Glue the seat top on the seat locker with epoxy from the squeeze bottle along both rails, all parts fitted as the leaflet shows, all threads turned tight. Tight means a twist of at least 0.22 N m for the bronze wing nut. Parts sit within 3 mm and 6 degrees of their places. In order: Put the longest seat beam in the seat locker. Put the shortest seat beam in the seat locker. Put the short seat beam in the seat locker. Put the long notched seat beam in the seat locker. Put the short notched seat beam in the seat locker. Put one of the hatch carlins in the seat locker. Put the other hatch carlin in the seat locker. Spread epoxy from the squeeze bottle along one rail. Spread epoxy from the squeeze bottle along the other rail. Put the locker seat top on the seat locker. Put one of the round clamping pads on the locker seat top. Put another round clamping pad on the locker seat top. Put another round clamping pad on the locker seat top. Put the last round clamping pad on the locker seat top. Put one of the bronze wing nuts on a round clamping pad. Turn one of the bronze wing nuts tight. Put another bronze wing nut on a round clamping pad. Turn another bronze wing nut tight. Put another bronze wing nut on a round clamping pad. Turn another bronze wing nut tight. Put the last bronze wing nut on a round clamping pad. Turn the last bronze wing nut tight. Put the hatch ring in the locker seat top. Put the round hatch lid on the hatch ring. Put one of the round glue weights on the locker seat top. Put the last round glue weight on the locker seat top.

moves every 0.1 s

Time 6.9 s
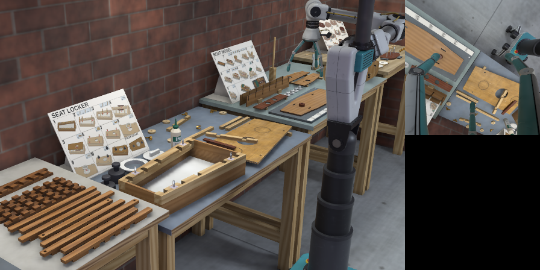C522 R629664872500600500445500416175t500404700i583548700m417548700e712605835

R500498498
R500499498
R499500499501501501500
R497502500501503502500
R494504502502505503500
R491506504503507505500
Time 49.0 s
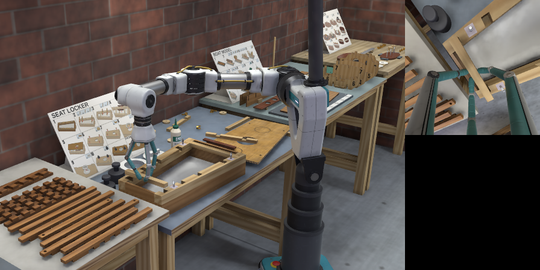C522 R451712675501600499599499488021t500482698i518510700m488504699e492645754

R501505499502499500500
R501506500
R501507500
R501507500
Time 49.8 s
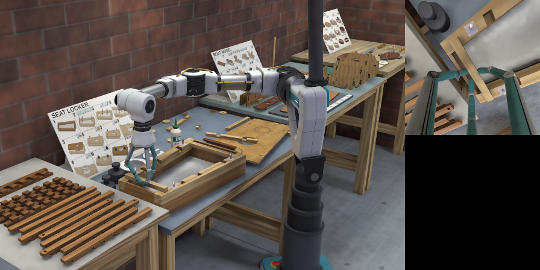C522 R451716675501600501599499489021t500482698i518510700m488504699e492647753

R501507500
R501507500
R501507499
R501507499
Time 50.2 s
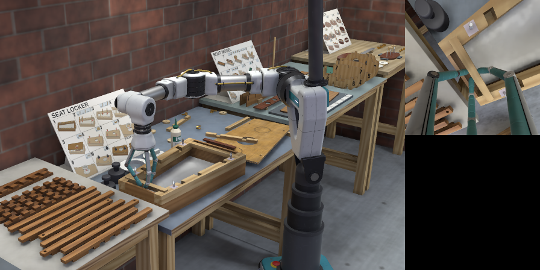C522 R450719675501600501599499489021t500482698i518510700m488504699e492648753

R501506499
hold
hold
hold
Rt500501500i496498499m502500500
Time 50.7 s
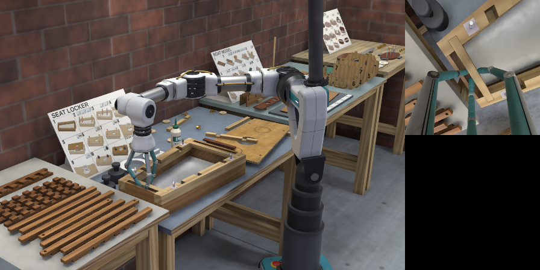C522 R450720675501600501599499489021t500483698i519510700m488503699e492649753

Rt500499500i500499500m500500501
Ri501500500m499501500
Rt500498500i501501500m499502500
Rt500497500i502501500m497502500
Rt500497500i502502500m497502500
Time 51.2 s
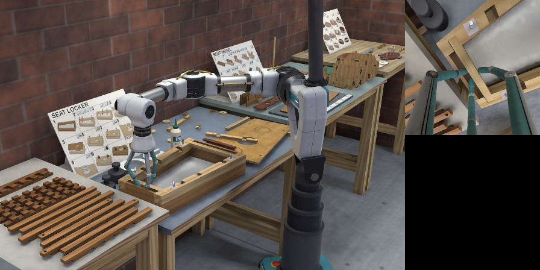C522 R450721675501600501599499489026t500480698i521511700m487504699e492649753

Rt500494500i504503499m489508500
Rt500496501i502502500m487510501
Rt500497501i500501500m487510501
Rt500498501i499500500m489507501
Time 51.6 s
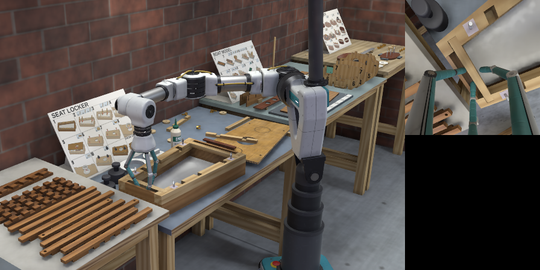C522 R451720676501600501599499489039t500475699i523513700m479515699e492649754

R501499498m491504501
Rt500498500m492502501
R501498498m492500502
hold
R501494498t500500501i498499499m494499501
R501486498t500505499i493496498m503494499
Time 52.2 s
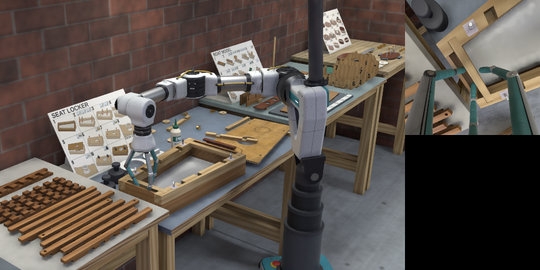C522 R451720676501600501599499489040t500474700i521512699m476517699e492649754

R504473504t500510497i488493496m510491497
R509459515500501500500t500499500i503501501m501497500
R517456534500503500500t500494502i507504502
R527464555500504500500t500493502m494503502
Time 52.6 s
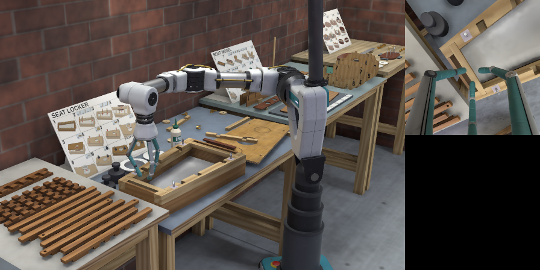C522 R453709681500600501599500488037t500474700i522512699m478512699e492644758

R535477572500505500500m497502501
R540488582500506500500i501501500
R543494586500506499500
R544497587501506499500e522501593
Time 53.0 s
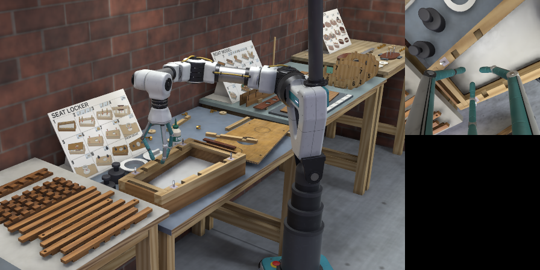C522 R464705705499600500598501482041t500473700i523514700m477513700e493642785

R544499587501506499500t500499500i501500500
R544499587501506499500
R544499587501506499500t500499500i501501500m499501500
R543499587501506499500
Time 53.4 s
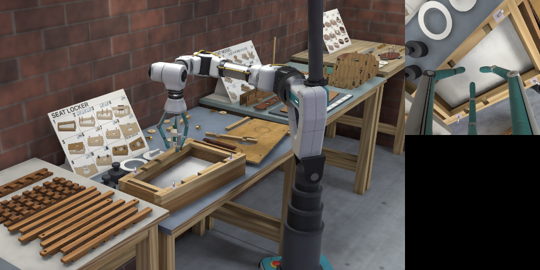C522 R477705733499600500597501476043t500472700i524514700m476514700e502643813

R543500587501506499500t500499500i501501500
R543500586501506499500m499500500
R543499586501506499500
R543499586501506499500
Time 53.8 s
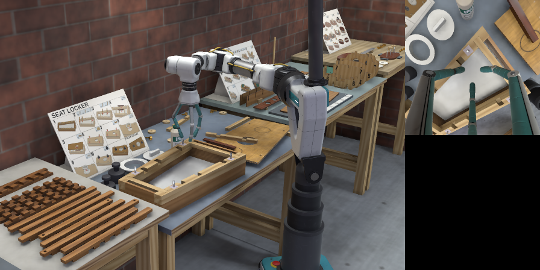C522 R489705760499600500595501470045t500471700i525515700m475514700e521645837

R543499586500506499500t500499500i501500500m499501500
R543499586500506499500
R543498586500506499500
R543499586501506499500
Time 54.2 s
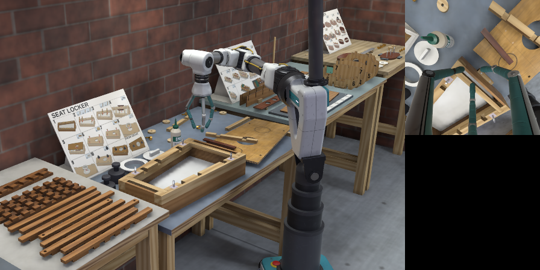C522 R502705787499600500593500464046t500470700i526515700m474515700e549647856

R543499586501506499500
R543499585501506499500e607507521
R543498585501506500500t500499500i501501500m499500500e604510510
R543498585501506500500
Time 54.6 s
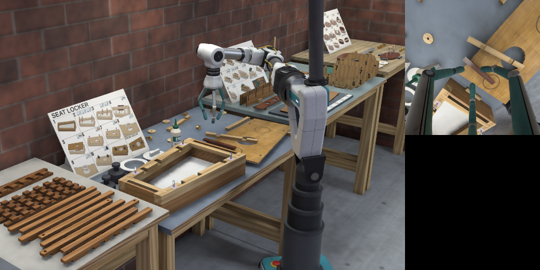C522 R514705813500600500591500458047t500470700i526515700m474515700e581649864

R543499585501506500500t500498500i501501500m499501500
R543499586500506500500e589498488
R543499586500506500500e581485483
R543499587501506500500e571481481
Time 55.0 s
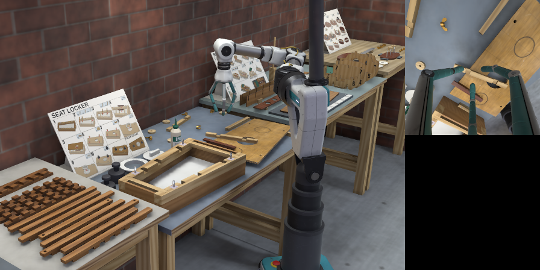C522 R527705840500600499588500452050t500468700i527516700m473516700e609650862

R543500587501506500500i501500500m499500500
R543502587502506500500
R542510585501506500500e538499484
R541521581501506500500e528504487
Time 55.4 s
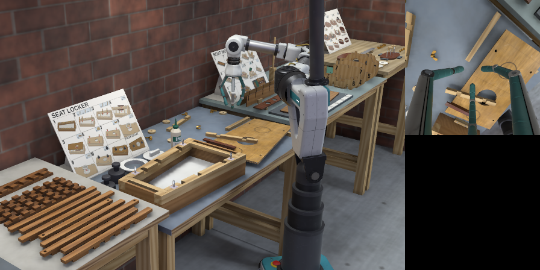C522 R539707867500600499585500447051t500468700i527516700m472516700e626645856

R535536571501506500500e521509490
R529550557501506500500e512511494
R521553540e506512497
R512546523e502512499
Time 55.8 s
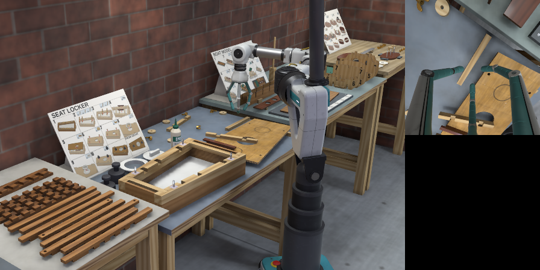C522 R548721885500600499581499442051t500468700i527516700m472516700e632648854

R506532510
hold
hold
hold
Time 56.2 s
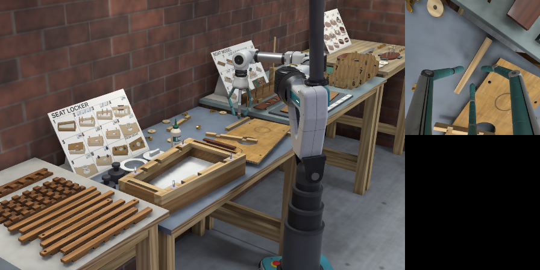C522 R549727886500600500581500442051t500468700i527516700m472516700e633650853

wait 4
R499499499
hold
hold
hold
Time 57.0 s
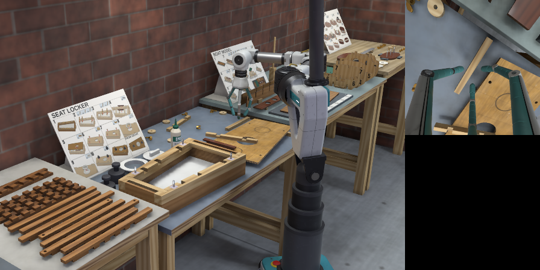C522 R548728886500600500581500442051t500468700i527516700m472516700e633650853

hold
R500503498500501500500
R500508498t500501500i499500500m501500500
R500515498
R499519498t500502500i499499500m502499500
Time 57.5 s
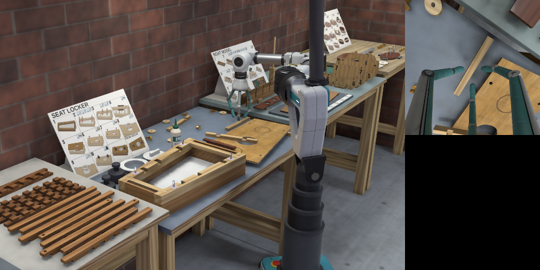C522 R548731886500600500581500441049t500469700i527516700m473516700e632651854

R500520499t500501500m501499500
R500518499
R501515499e496507502
R500512499e498508501
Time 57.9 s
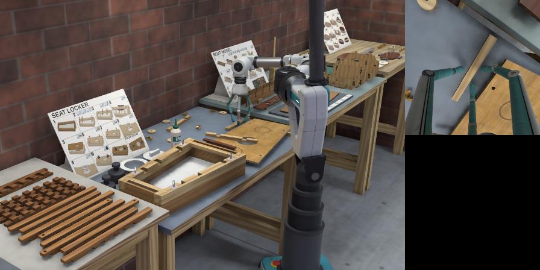C522 R548736886500600500581500441048t500470700i526515700m474515700e632652854

hold
R500504499
hold
hold
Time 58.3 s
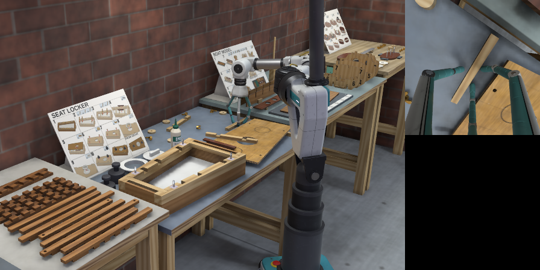C522 R548738886500600500581500441048t500470700i526515700m474515700e632653854

hold
Rt500504500i497499500m503498500
Rt500506500i495498500m505497500
Rt500506500i495498500m505497500
Rt500506500i496497500m505497500
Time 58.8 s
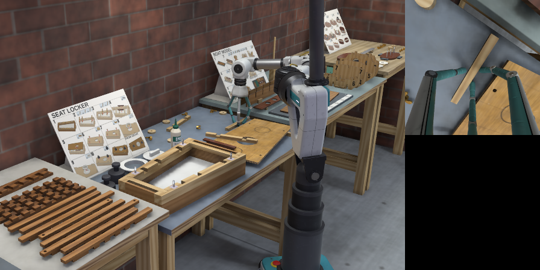C522 R548738886500600500581500441036t500477700i521513700m479512700e632653854

Rt500506500i496497500m505497500
Rt500506500i496497500m505497500
Rt500501500i495498500m505497500
Ri495497500m500500499
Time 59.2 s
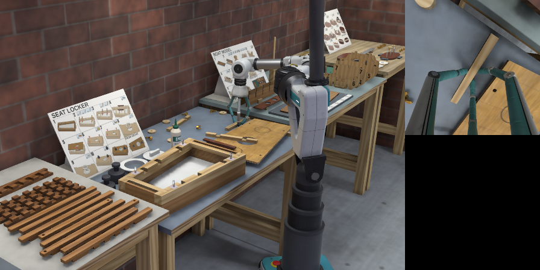C522 R548738886500600500581500441027t500480700i517510700m484510700e632653854

Ri495497499
Ri495496499
Rm499500500
Ri496496500
Rt500506498i497497498m503498499
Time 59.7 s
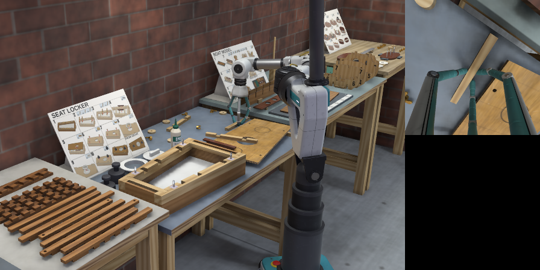C522 R548738886500600500581500441026t500479700i513509700m482511699e632653854

Rt500507498i496496498m505497499
Rt500507498i496496498
Ri496495498m502497499
hold
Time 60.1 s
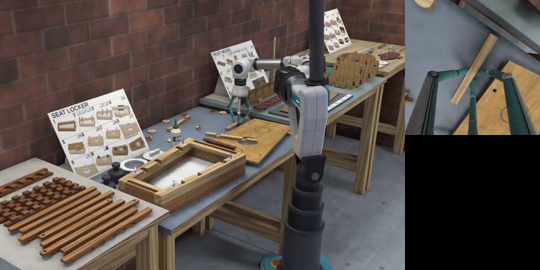C522 R548738886500600500581500441022t500480700i512509699m485510699e632653854

hold
R500489499
R500478497
R497461492500498500500i498494499m501497500e498492501
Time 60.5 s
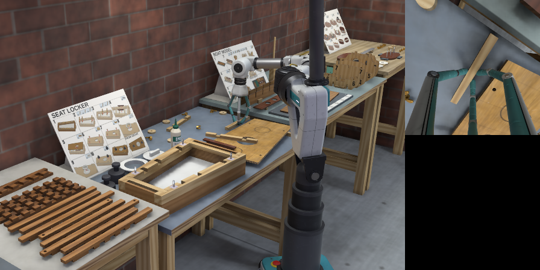C522 R548736886500600500581500441022t500480700i512509699m485510698e632652854

R494446484500494500500e498489501
R488433472500489500500e494487503
R484426461500485500500e492485504
R478429448500482500500e485485507
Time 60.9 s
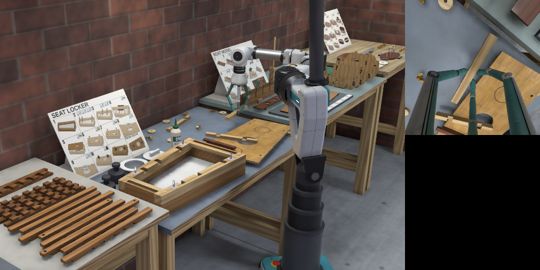C522 R545719880499600500586501448022t500480700i512509699m485510699e632648854

R473437438500480499500e478480510
R468452427500479499500e472478512
R465466420500479499500e465481514
R464480415500479499500e457490516
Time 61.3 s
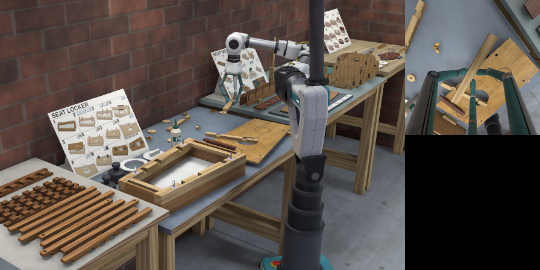C522 R536702860500600501595500468022t500480700i512509699m485510699e625642857

R463489412499480500500e447498517
R462495411499480500500e437504518
R462497411499481500500e428507517
R462499411499481500500e418509514
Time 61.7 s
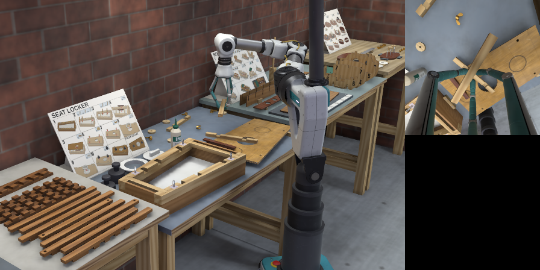C522 R525699833500600501599500488022t500480700i512509699m485510699e607642862

R462499411499481500500m500497500e410511509
R462499411499481500500
R463499411499481500500
R463499410499481500500
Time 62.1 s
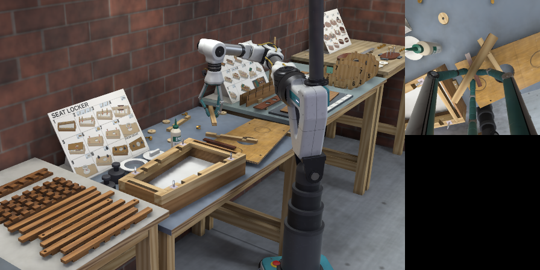C522 R513700806500600501600500508023t500480700i512509699m485510699e576646864

R463498410499481500500e393513472
R463498410499481500500
R463498411500481500500
R463498411500481501500
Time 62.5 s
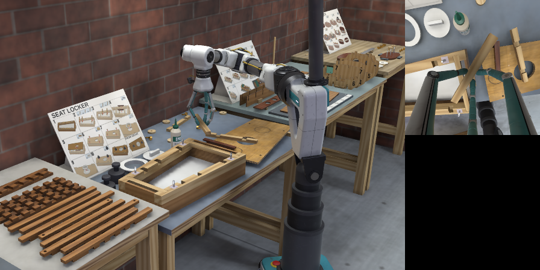C522 R501699779501600500596499528023t500480700i512509699m485510699e542650853

R463498411500481501500e414504437
R463498410499481501500e425495435
R463499411499481500500e434485432
R463498411499480501500e442484430
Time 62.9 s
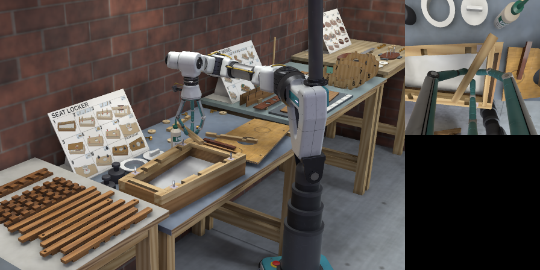C522 R489699752501600500588499547023t500480700i512509699m485510699e515649832

R463499412500481501500e448487426
R463499411500481501500
R463500411500481501500
R463502411499481501500
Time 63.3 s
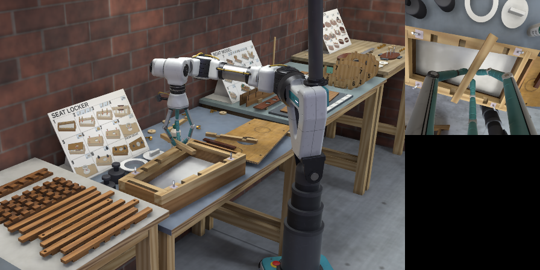C522 R477699725502600501577498564023t500480700i512509699m485510699e499646807

R465506414499481501500
R470517426499483501500
R477527442499486501500
R486532465
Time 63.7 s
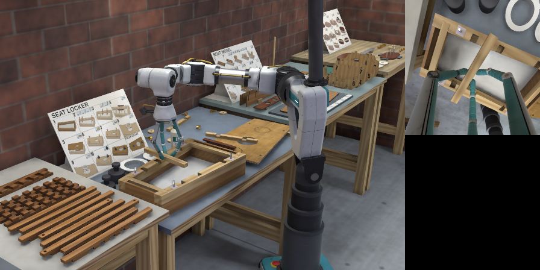C522 R467704701502600501563498577023t500480700i512509699m485510699e492646783

R493529482
R498520494
hold
hold
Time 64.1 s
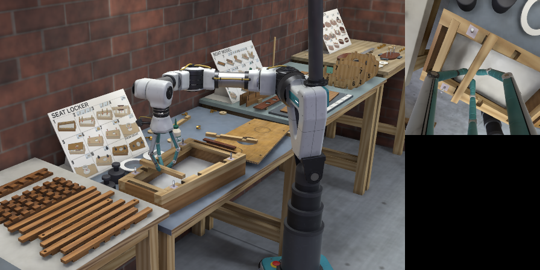C522 R465711696501600501560499580023t500480700i512509699m485510699e492650780

hold
hold
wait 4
R502499500
hold
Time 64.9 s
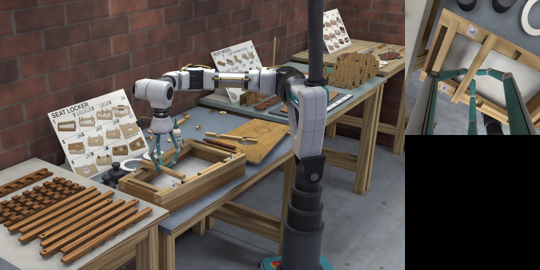C522 R465712696501600500561499580023t500480700i512509699m485510699e492650780

hold
hold
R501499499
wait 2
R501501498
R501503498500499499500
R500506498499499499500
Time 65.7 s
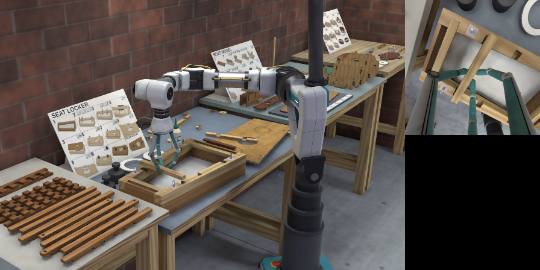C522 R465712696501600500560499580023t500480700i512509699m485510699e492650780

R500507498
R500507499
R501507499
R501507499
